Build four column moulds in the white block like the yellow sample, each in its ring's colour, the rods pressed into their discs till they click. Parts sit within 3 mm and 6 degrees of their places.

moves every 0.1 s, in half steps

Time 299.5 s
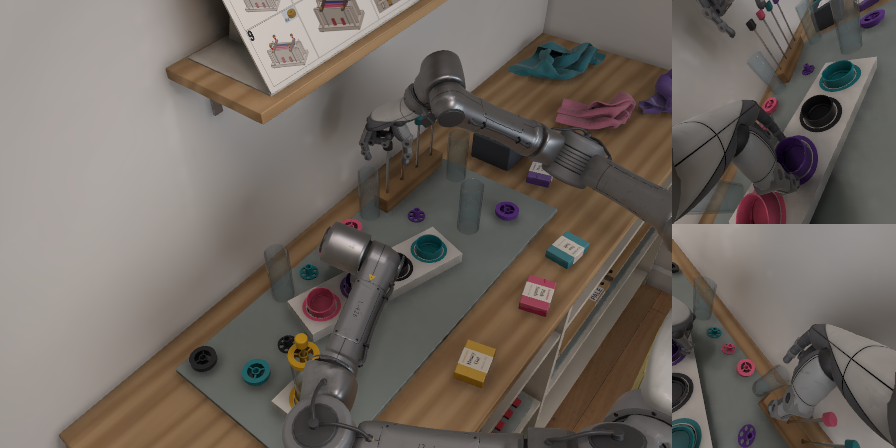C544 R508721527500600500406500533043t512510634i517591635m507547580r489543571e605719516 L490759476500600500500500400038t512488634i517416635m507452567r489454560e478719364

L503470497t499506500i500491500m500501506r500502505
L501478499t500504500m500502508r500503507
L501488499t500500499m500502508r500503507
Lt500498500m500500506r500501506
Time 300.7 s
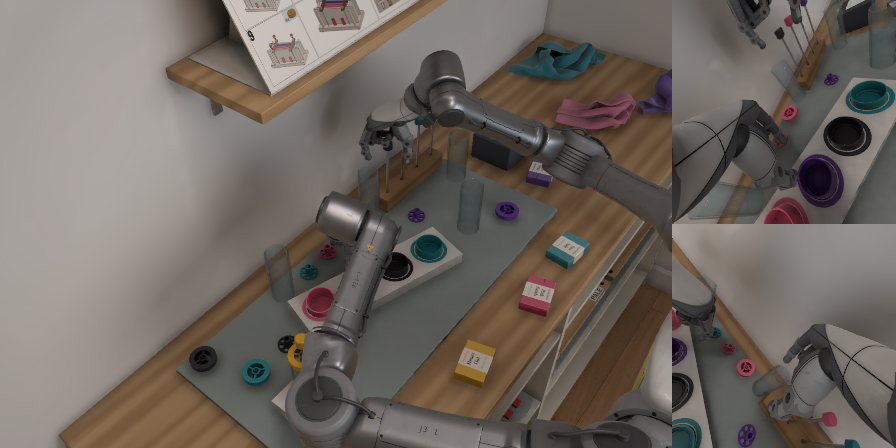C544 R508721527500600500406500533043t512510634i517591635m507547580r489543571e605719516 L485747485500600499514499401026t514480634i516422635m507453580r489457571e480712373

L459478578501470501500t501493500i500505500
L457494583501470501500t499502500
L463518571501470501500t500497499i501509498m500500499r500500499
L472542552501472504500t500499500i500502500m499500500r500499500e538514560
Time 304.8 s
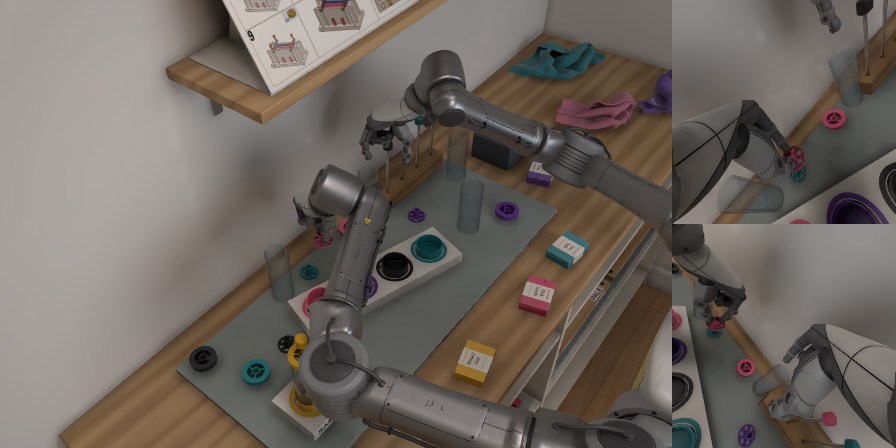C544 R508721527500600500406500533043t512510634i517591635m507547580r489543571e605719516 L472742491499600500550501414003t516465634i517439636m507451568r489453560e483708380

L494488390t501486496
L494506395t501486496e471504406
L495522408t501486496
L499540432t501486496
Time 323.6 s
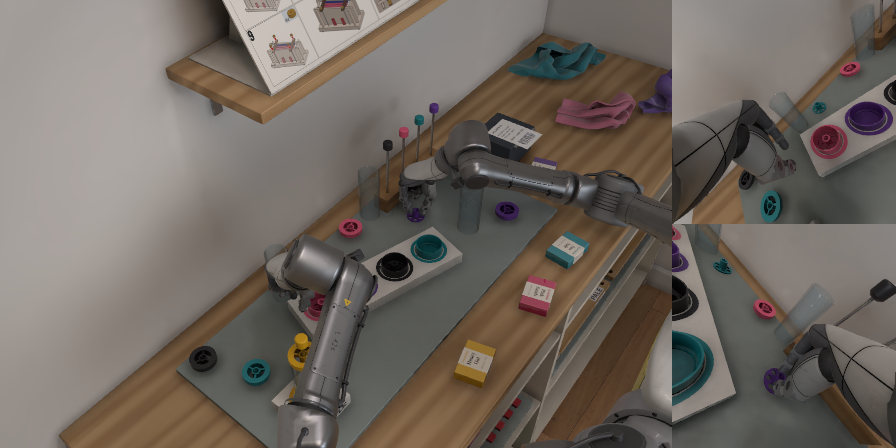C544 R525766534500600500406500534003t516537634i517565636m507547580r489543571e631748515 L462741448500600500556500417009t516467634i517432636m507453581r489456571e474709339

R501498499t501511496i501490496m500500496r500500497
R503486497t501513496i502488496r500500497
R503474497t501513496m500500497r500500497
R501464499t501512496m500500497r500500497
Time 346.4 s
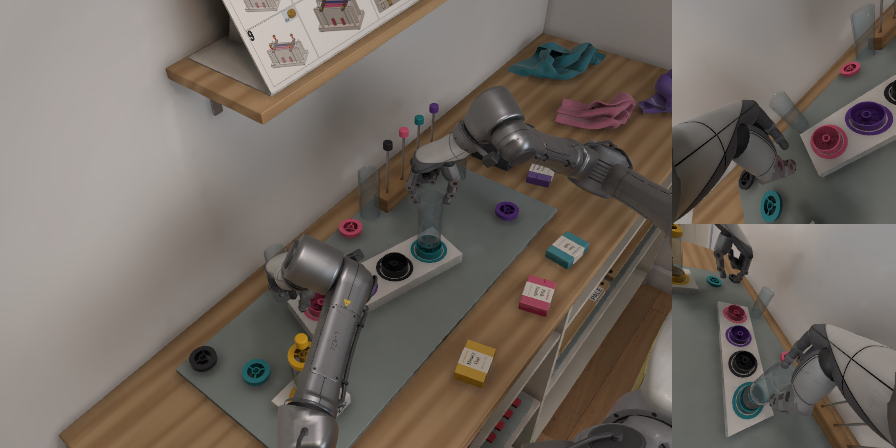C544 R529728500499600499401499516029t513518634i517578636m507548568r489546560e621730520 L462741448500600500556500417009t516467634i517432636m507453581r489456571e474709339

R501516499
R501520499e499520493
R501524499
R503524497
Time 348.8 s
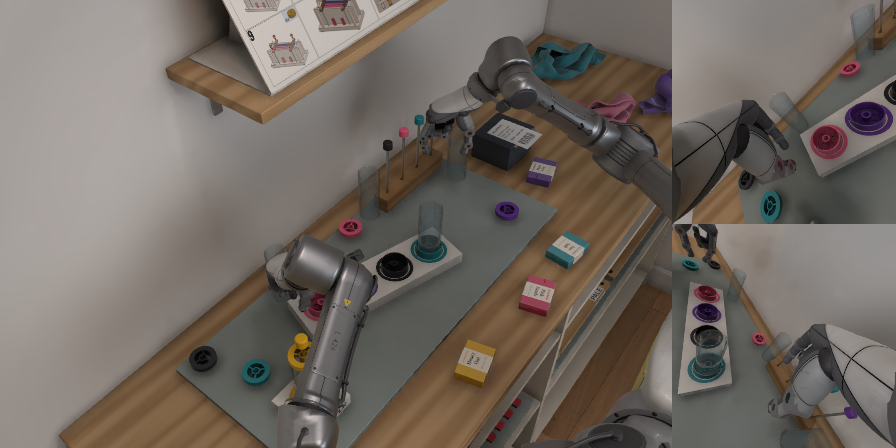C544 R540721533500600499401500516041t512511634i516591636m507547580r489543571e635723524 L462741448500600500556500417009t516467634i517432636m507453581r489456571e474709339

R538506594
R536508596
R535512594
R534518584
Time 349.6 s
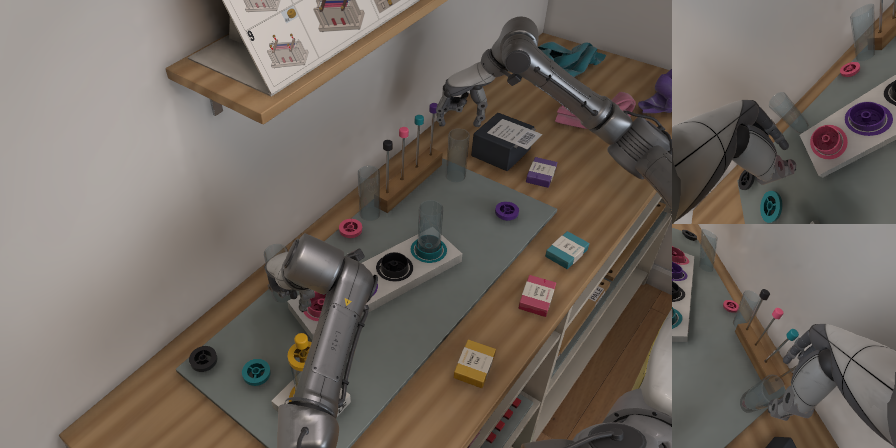C544 R553730568500600499401500517041t512511634i516591636m507547580r489543571e642722525 L462741448500600500556500417009t516467634i517432636m507453581r489456571e474709339

R503524506
R501514499
hold
hold
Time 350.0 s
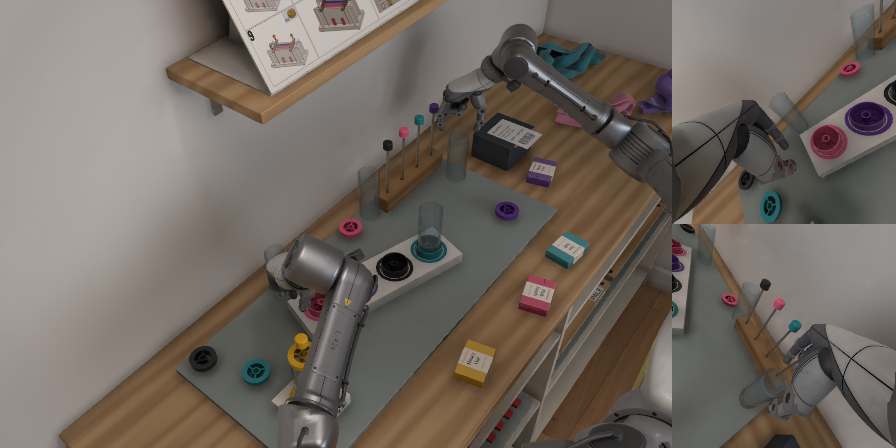C544 R553734569500600500401500517041t512511634i516591636m507547580r489543571e643724525 L462741448500600500556500417009t516467634i517432636m507453581r489456571e474709339

hold
R500498497
hold
R499498496
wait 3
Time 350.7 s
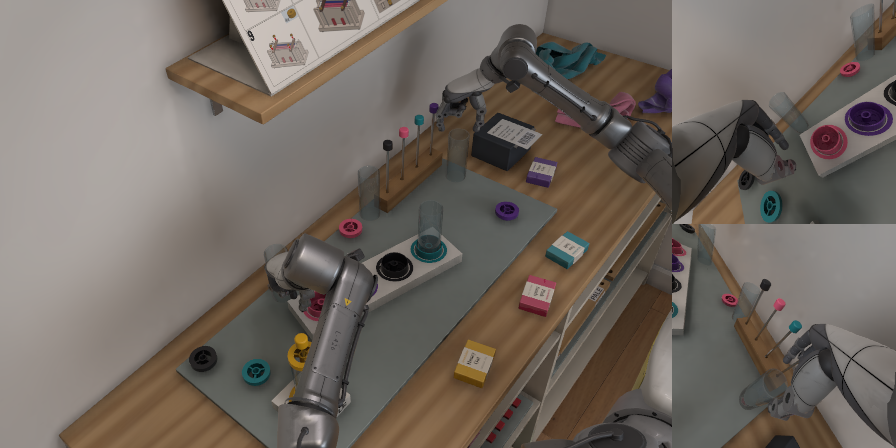C544 R553734569500600500401500517041t512511634i516591636m507547580r489543571e643724525 L462741448500600500556500417009t516467634i517432636m507453581r489456571e474709339

R502510496t500501500i500498500
R500524497t500503500i500496500
R500528497
R500524497i500496500
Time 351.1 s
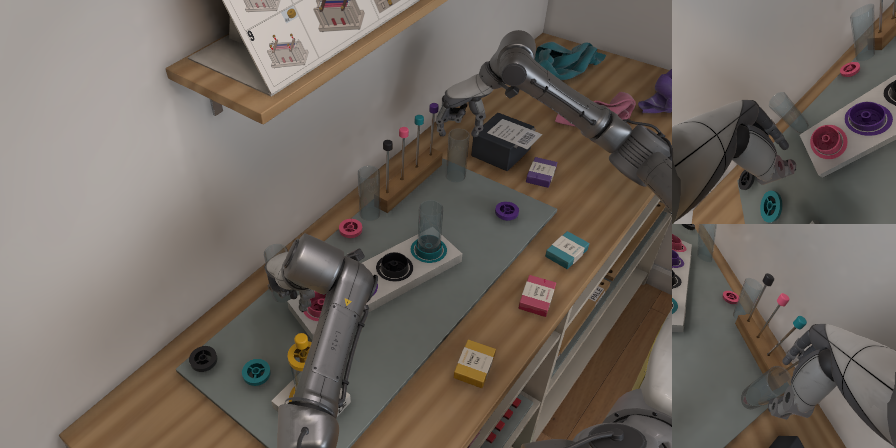C544 R553738569500600500401500517038t512513634i516587636m507547580r489543571e644726524 L462741448500600500556500417009t516467634i517432636m507453581r489456571e474709339

R500516497t500502500i500495500
R500506497t500502500i500495500
Rt500502500i500494500
R503498497t500502500i500494500
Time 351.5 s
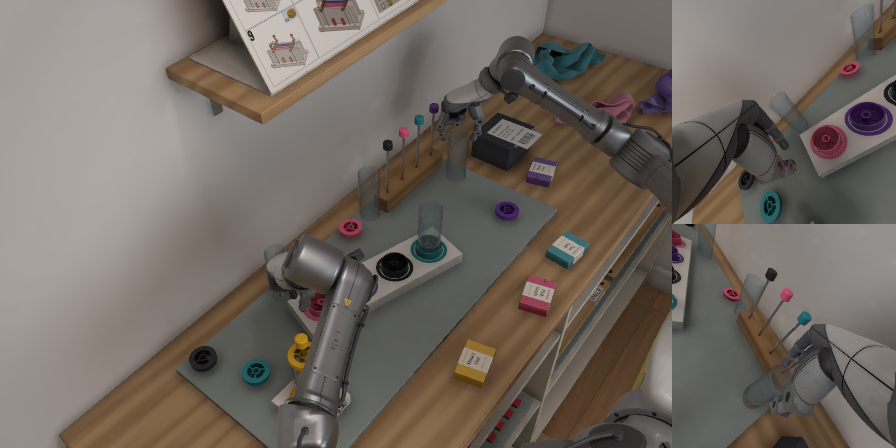C544 R553740569500600500401500517033t513515634i516581636m507547580r489543571e644728524 L462741448500600500556500417009t516467634i517432636m507453581r489456571e474709339

Rt501503500i500493500
Rt501504500i500498499
Rt500505500i500494499
Rt500511498i501488497m500500497r500500497
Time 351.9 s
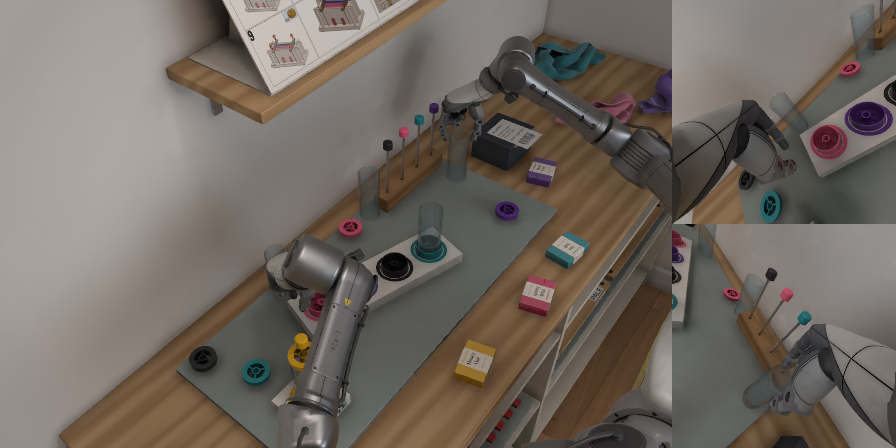C544 R553741569500600500401500517030t513516634i516579636m507547580r489543571e644728524 L462741448500600500556500417009t516467634i517432636m507453581r489456571e474709339

R500486497t501516498i502482496
R500472497t501515497m500500496r500500497
R500458497t501517497i502483496m500500497r500500497
R500452497t501517497m500500497r500500497
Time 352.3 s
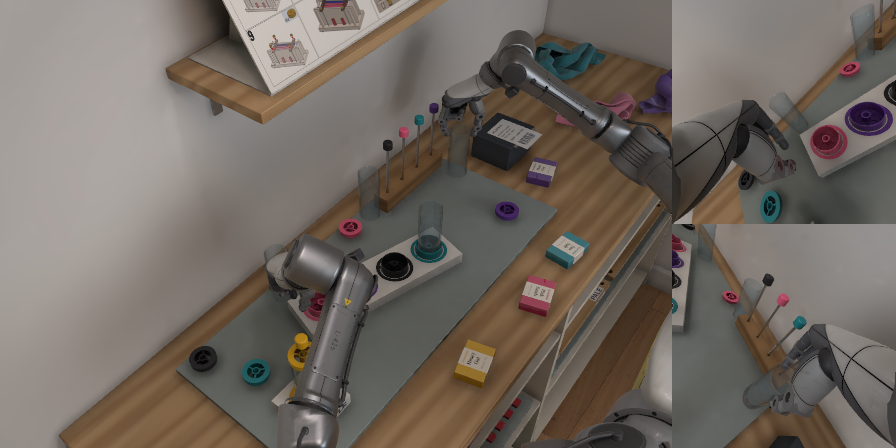C544 R553736569500600500401500517029t513517634i516577635m507547575r489543567e643725524 L462741448500600500556500417009t516467634i517432636m507453581r489456571e474709339

R502456496t501517498m500500497r500500497
R503468497t501517498m500500497r500501497
R501482499t501517498m500500497r500501497
Rt501517497m500500497r500501497
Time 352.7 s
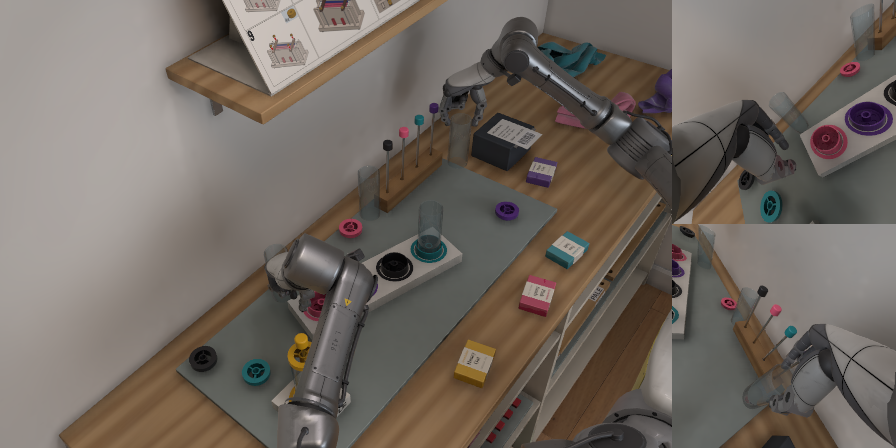C544 R553729569500600500401500517029t513517634i516577635m507547572r489544563e642722525 L462741448500600500556500417009t516467634i517432636m507453581r489456571e474709339

Rt500517497m500500497r500501498
Rt500517497m500501498
R500498494t500517498m500501498r500502499
R489494483t500517498m500501499
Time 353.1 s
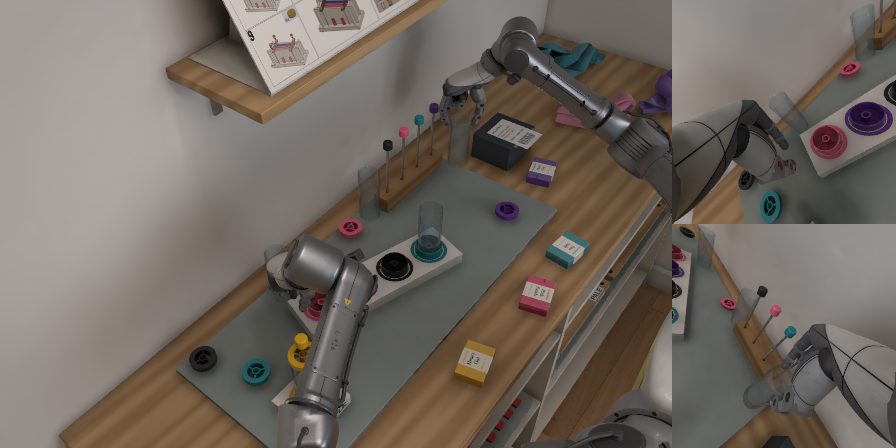C544 R553729569500600500401500517029t513517634i516577635m507548569r489546561e642722525 L462741448500600500556500417009t516467634i517432636m507453581r489456571e474709339

R475492471t500517498m500501499
R461488454t500517497
R449486441t500517497
R441484429t500517497
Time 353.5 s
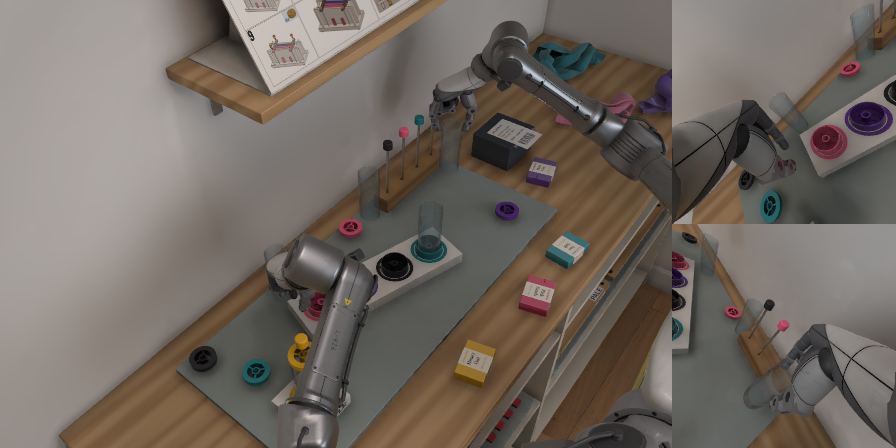C544 R545728560500600500401500517030t513517634i516577635m507549568r489547560e637722525 L462741448500600500556500417009t516467634i517432636m507453581r489456571e474709339

R437482422t500517497
R438484418499500499500t500517497
R438482415t500517497
R440482414t500517498
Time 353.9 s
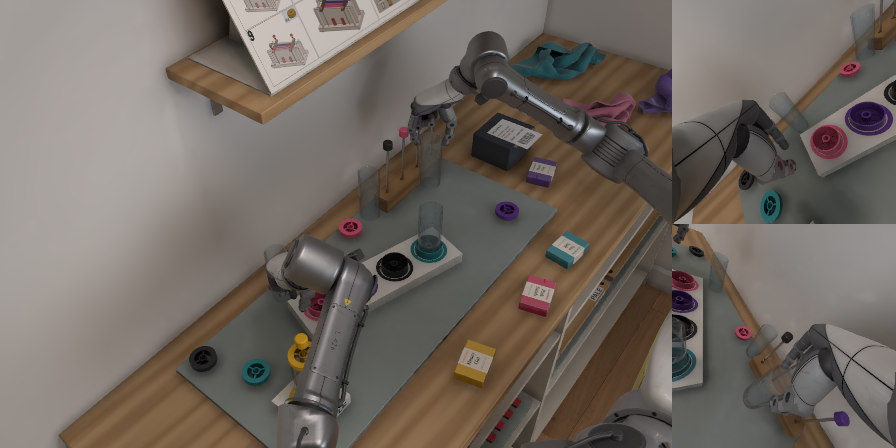C544 R531725543501600500401501517030t513517634i516577635m507549568r489547560e627722523 L462741448500600500556500417009t516467634i517432636m507453581r489456571e474709339

R444482413t500517498
R447482410t500517498
R452482407t500517497
R458482404t500517497
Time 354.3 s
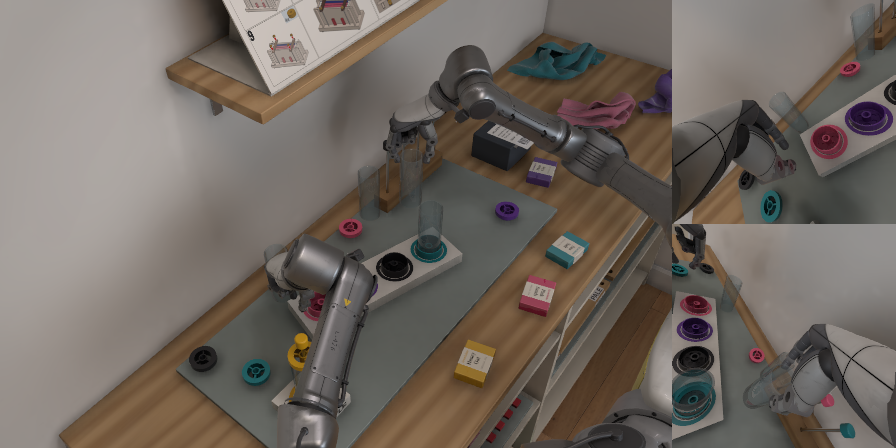C544 R519721524501600500401501517030t513517634i516577635m507549568r489547560e615722520 L462741448500600500556500417009t516467634i517432636m507453581r489456571e474709339

R464484402t500517497
R471484400t500517497
R477490400t500517497
R479498406t500517497
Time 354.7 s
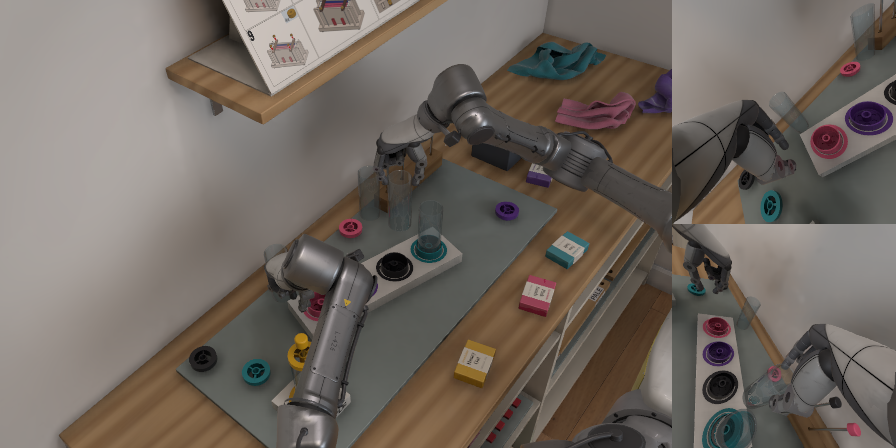C544 R512718502501600500401501517030t513517634i516577635m507549568r489547560e605721516 L462741448500600500556500417009t516467634i517432636m507453581r489456571e474709339

R482510415t500517497
R487522437t499517498
R492530457t499517498
R498532477t499517497
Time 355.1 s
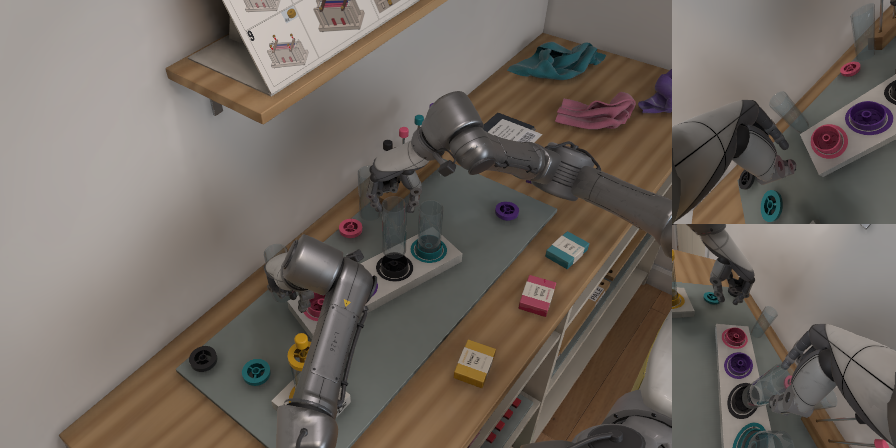C544 R509723488501600500401501517030t513517634i516577635m507549568r489547560e599725512 L462741448500600500556500417009t516467634i517432636m507453581r489456571e474709339

R502526490t499517497
R503514497t499517497
R503506500t499517497
Rt499517497
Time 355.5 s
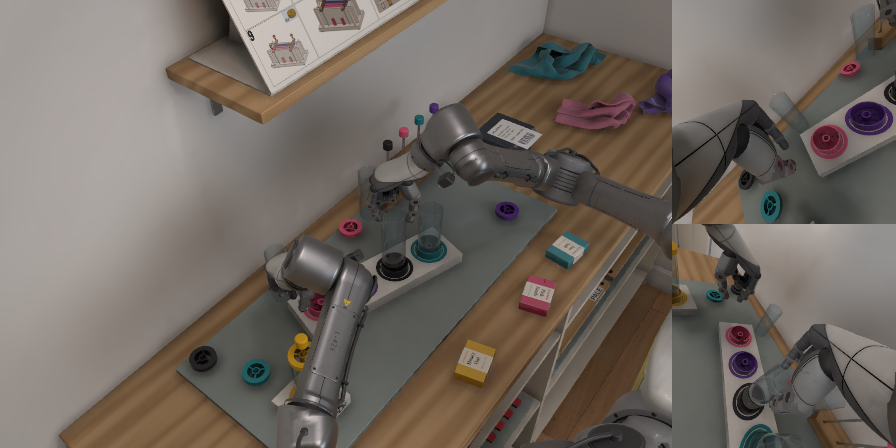C544 R508727487501600500401501517030t513517634i516577635m507549568r489547560e600728511 L462741448500600500556500417009t516467634i517432636m507453581r489456571e474709339

Rt499517497
Rt499517497
Rt499517497
Rt499517497
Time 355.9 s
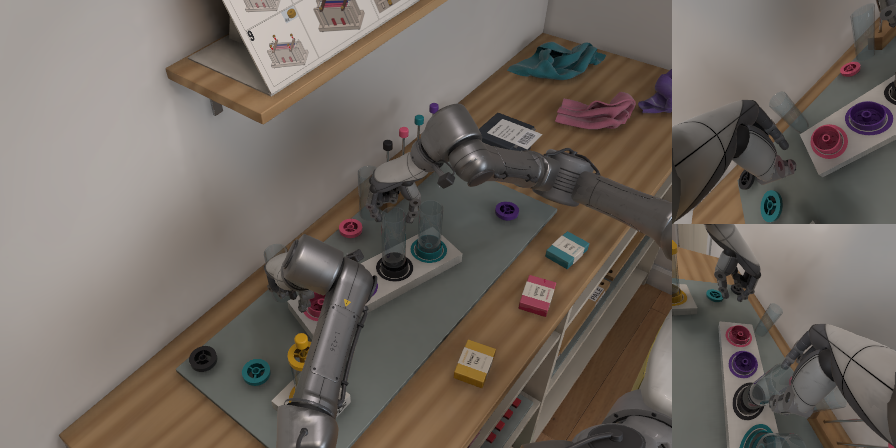C544 R508727487501600500401501517030t513517634i516577635m507549568r489547560e600728511 L462741448500600500556500417009t516467634i517432636m507453581r489456571e474709339

Rt499517497
R504498502t499517497
Rt499517497
Rt499517497
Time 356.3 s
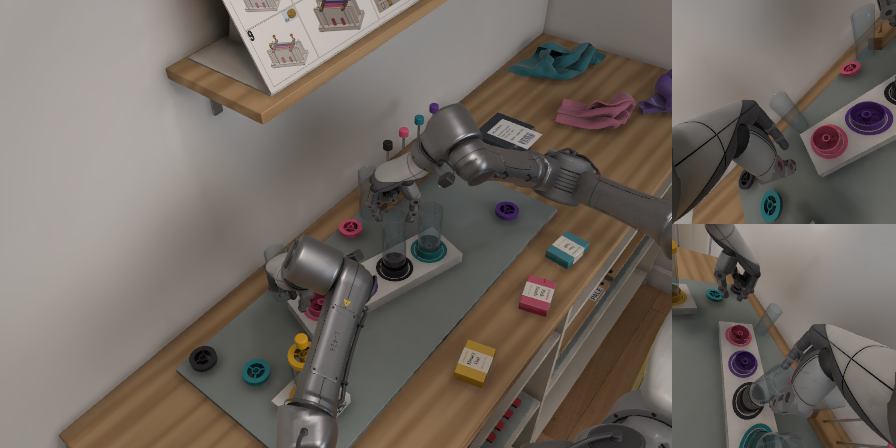C544 R509727487501600500401501517030t513517634i516577635m507549568r489547560e600728512 L462741448500600500556500417009t516467634i517432636m507453581r489456571e474709339

R504496499501500499500t499517497
Rt499517497
R503498500500500500500t499517497
Rt499517497
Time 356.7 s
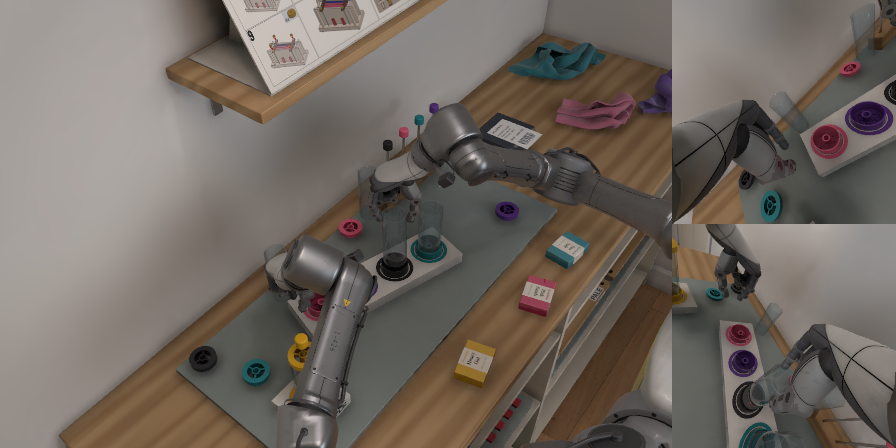C544 R509727487501600500401501517030t513517634i516577635m507549568r489547560e600727512 L462741448500600500556500417009t516467634i517432636m507453581r489456571e474709339

R503498500t499517497
Rt499517497
Rt499517497
Rt498517497
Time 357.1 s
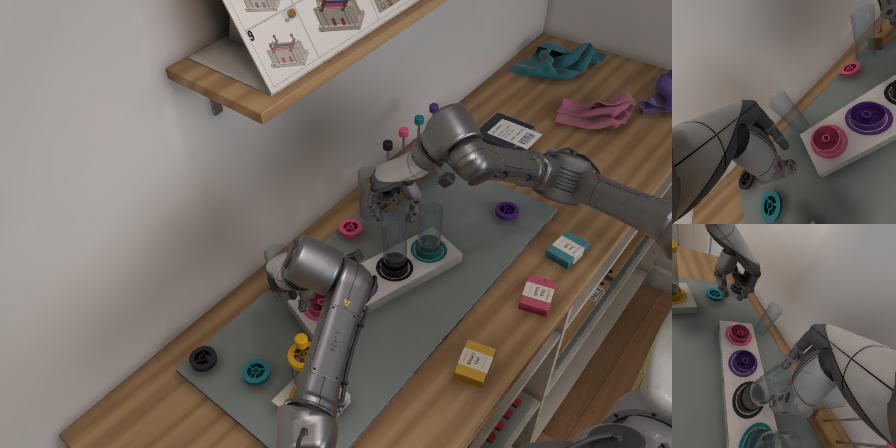C544 R509727487501600500401501517030t513517634i516577635m507549568r489547560e600727512 L462741448500600500556500417009t516467634i517432636m507453581r489456571e474709339

R503500500t498517497
R503504500t498517497
R504510499t498517497
R504518499t498517497
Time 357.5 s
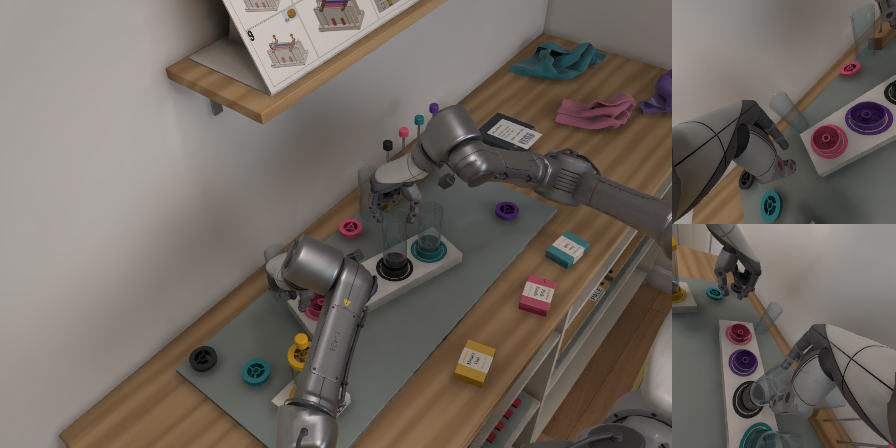C544 R509729487501600500401501517030t513517634i516577635m507549568r489547560e600728512 L462741448500600500556500417009t516467634i517432636m507453581r489456571e474709339

R503522500t498517497
R503524500t498517497
R501522499t498517497
R501516499t498517497
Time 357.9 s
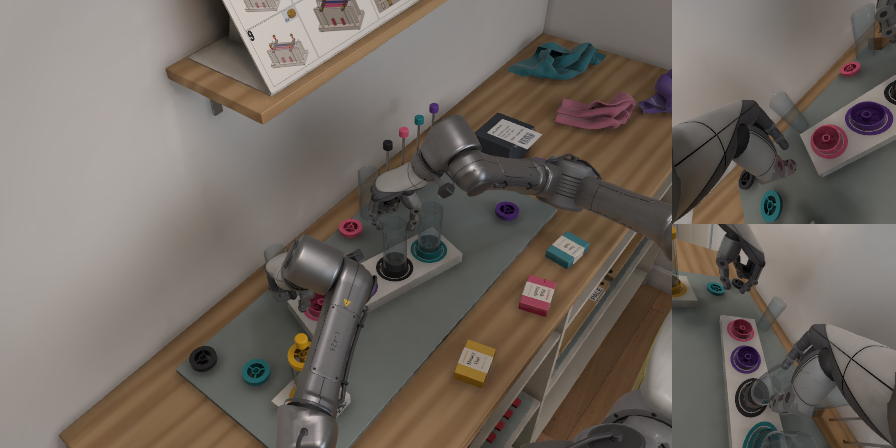C544 R509734487501600500401501517030t513517634i516577635m507549568r489547560e602732511 L462741448500600500556500417009t516467634i517432636m507453581r489456571e474709339

R503506500t498517497
Rt498517498
Rt498517498
Rt498517498
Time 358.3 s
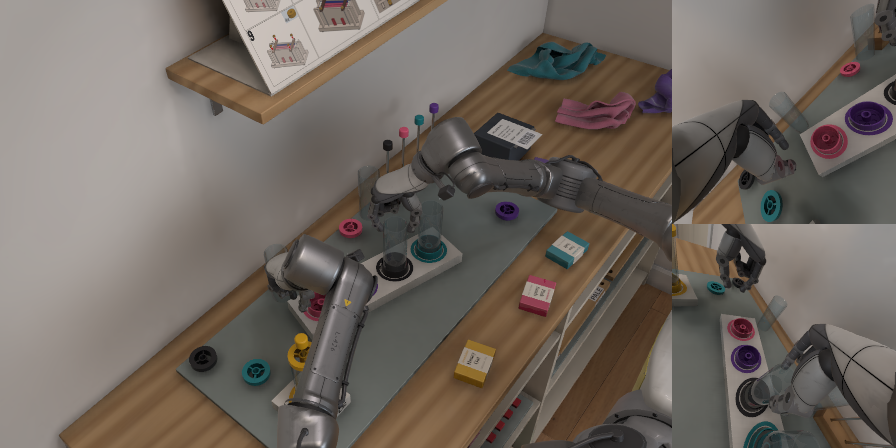C544 R509734488501600500401501517030t513516634i516576635m507549568r489547560e602732511 L462741448500600500556500417009t516467634i517432636m507453581r489456571e474709339

R501502499t498517497
R501496499t498518497
R501484499t498518497
R503472500t498518497
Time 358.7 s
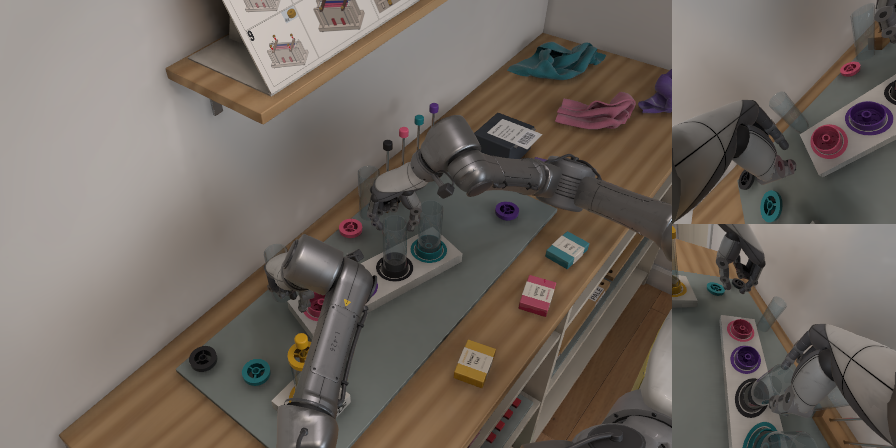C544 R509733487501600500401501517030t513516634i516576635m507549568r489547560e602732511 L462741448500600500556500417009t516467634i517432636m507453581r489456571e474709339

R504464499t498518497
R504466499t498517497
R501478499t498517498
R501490499t498517498
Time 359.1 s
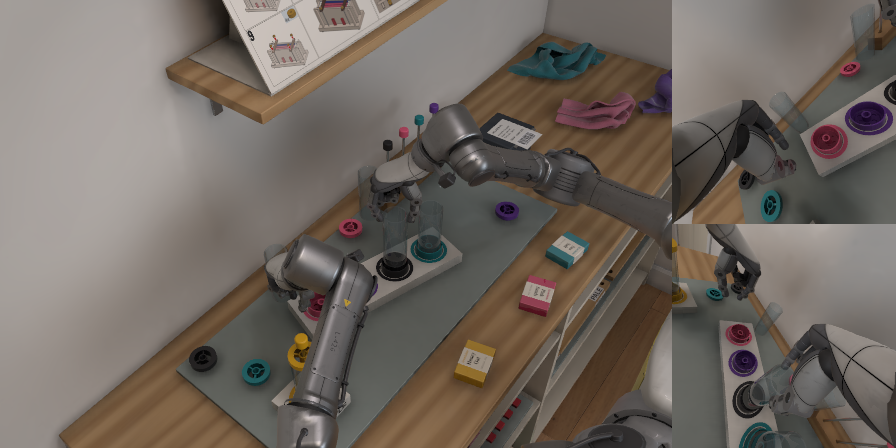C544 R509727487501600500401501517030t513516634i516576635m507549568r489547560e600728512 L462741448500600500556500417009t516467634i517432636m507453581r489456571e474709339

R503496500t498518497
Rt498518497
Rt498518497
Rt498517497
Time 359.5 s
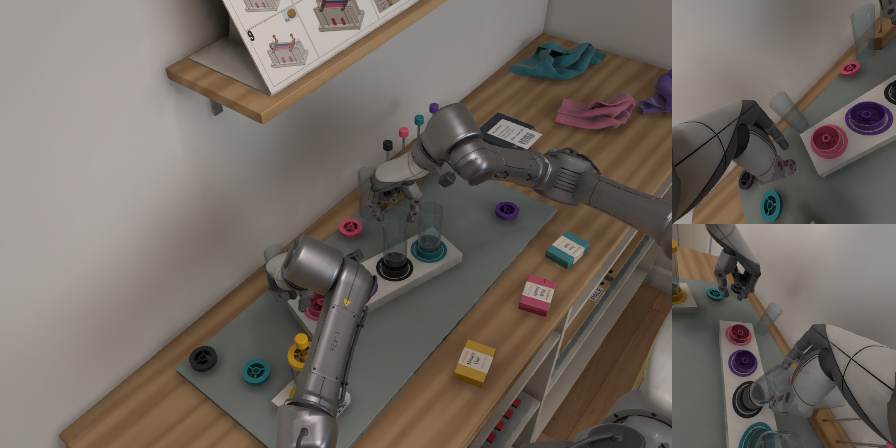C544 R509727487501600500401501517030t513516634i516576635m507549568r489547560e600728512 L462741448500600500556500417009t516467634i517432636m507453581r489456571e474709339

R503500500t498517497
R504504502t498517497i503484497
R506510500t498518497
R504518499t497518497
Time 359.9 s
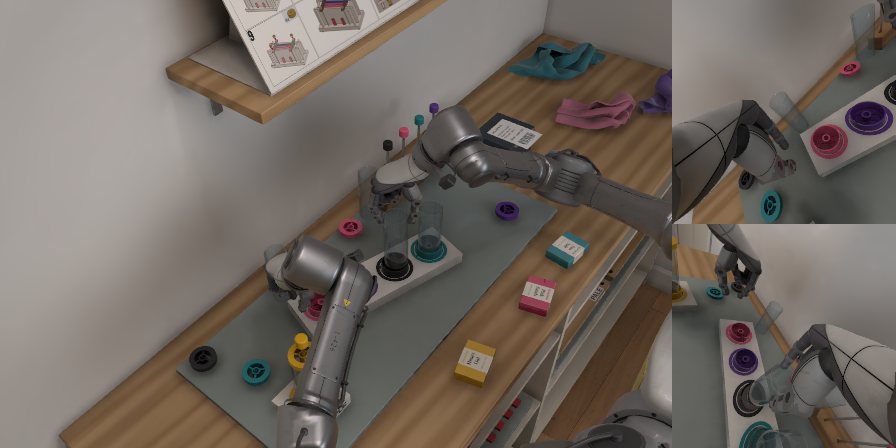C544 R509729488501600500401501517030t513516634i517576636m507549568r489547560e601728512 L462741448500600500556500417009t516467634i517432636m507453581r489456571e474709339

R503522500t497517497
R503524500t497517497i501484496
R503530500t497516498
R503528500t497516498i501483496
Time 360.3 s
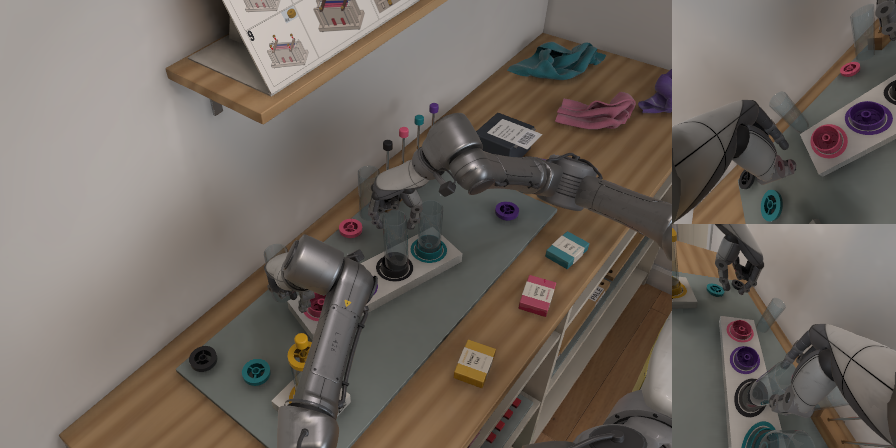C544 R509733488501600500401501517029t513517633i517577636m507549568r489547560e602731512 L462741448500600500556500417009t516467634i517432636m507453581r489456571e474709339

R503522500t498516498
Rt498516497
R504512499500500500500t497516497
Rt497516498
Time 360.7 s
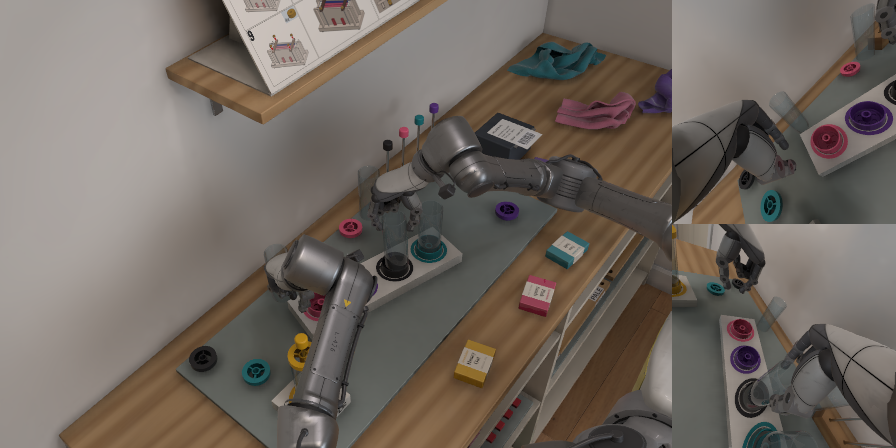C544 R509734488500600500401500517029t513517633i516577635m507549568r489547560e602732511 L462741448500600500556500417009t516467634i517432636m507453581r489456571e474709339

Rt497516498
R504502502t497516498
R504490502t497516498
R503478500t497516497
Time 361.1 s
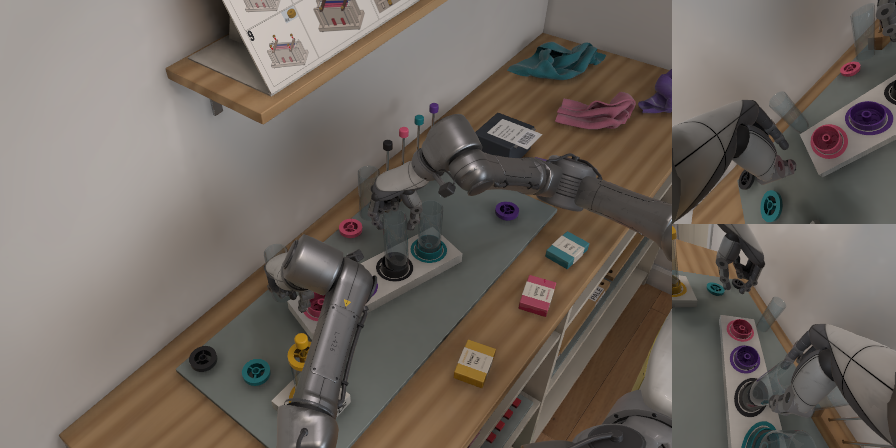C544 R509733488501600500401501517030t513516634i517576635m507549568r489547560e602732512 L462741448500600500556500417009t516467634i517432636m507453581r489456571e474709339

R504466499t497517497
R504466499t498517497
R503478497t498517497
R501490499t498517497
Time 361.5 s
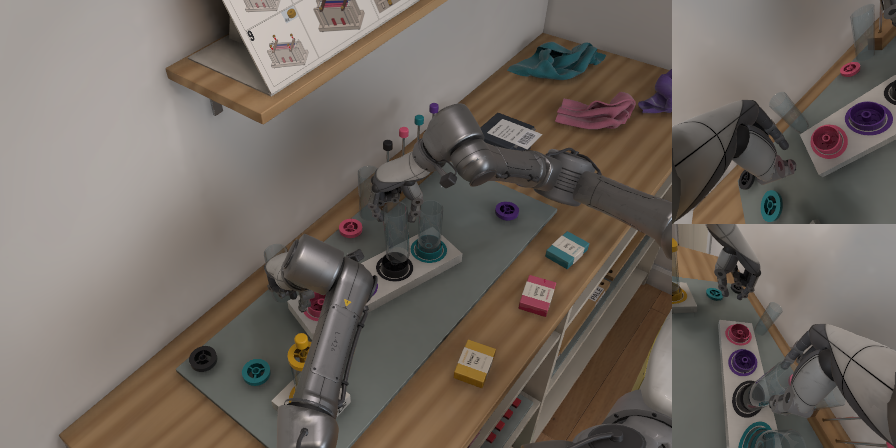C544 R509727488501600500401501517030t513516634i517576635m507549568r489547560e600728512 L462741448500600500556500417009t516467634i517432636m507453581r489456571e474709339

Rt497517497
Rt497517497
Rt497517497
Rt497517497
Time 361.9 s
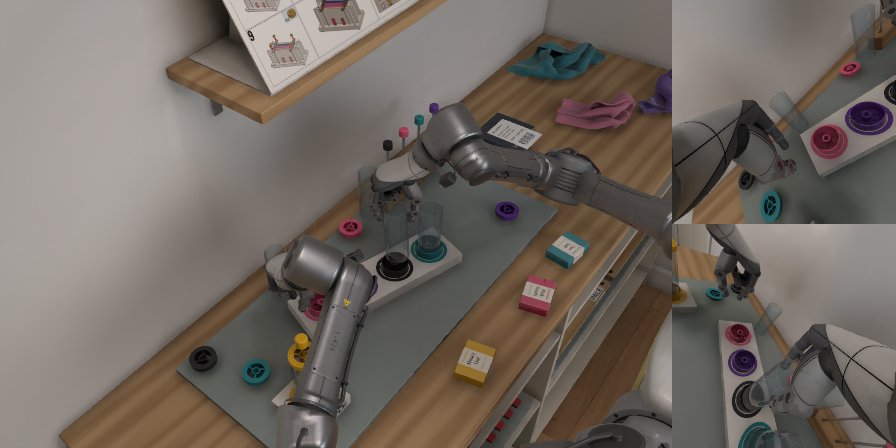C544 R509727488501600500401501517030t513516634i517576635m507549568r489547560e600728512 L462741448500600500556500417009t516467634i517432636m507453581r489456571e474709339

R500492497t497517497
R493480493t497517497
R479476484501502501500t497517497
R461482471504502504500t497517497
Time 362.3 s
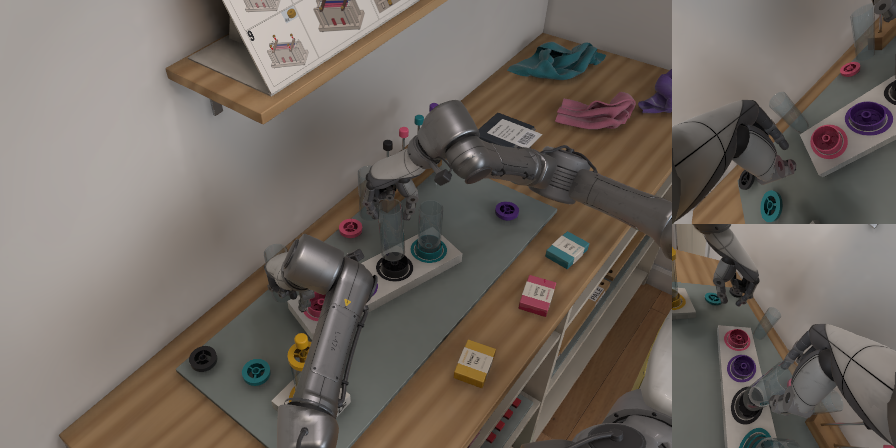C544 R506724485500600501402500518030t513516634i517576635m507549568r489547560e597725511 L462741448500600500556500417009t516467634i517432636m507453581r489456571e474709339

R446494461504502504500t497517497
R439504456504502504500t497517497
R443512461504502504500t497517497
R455518468503502506500t497517497
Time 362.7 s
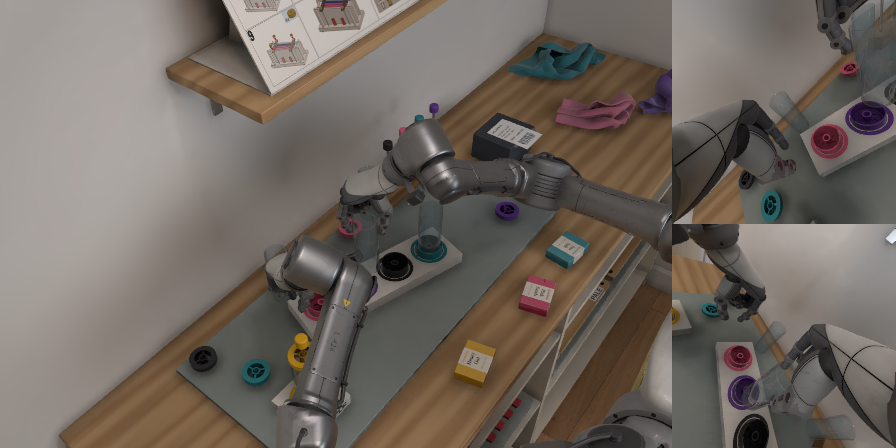C544 R493726477498600504402497519030t513516634i517576635m507549568r489547560e587724504 L462741448500600500556500417009t516467634i517432636m507453581r489456571e474709339

R472520480t497517497
R487522490t497517497
R499518496501500501500t497517497
R503510497501500501500t497517497
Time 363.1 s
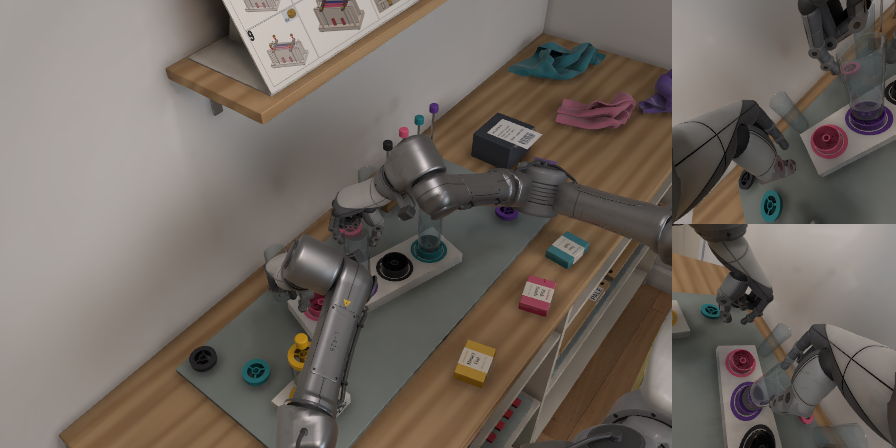C544 R489730475497600504402496519030t513516634i517576635m507549568r489547560e585726501 L462741448500600500556500417009t516467634i517432636m507453581r489456571e474709339

R503502500t497517497
Rt497517497
Rt497517497
Rt497517497
Rt497517497
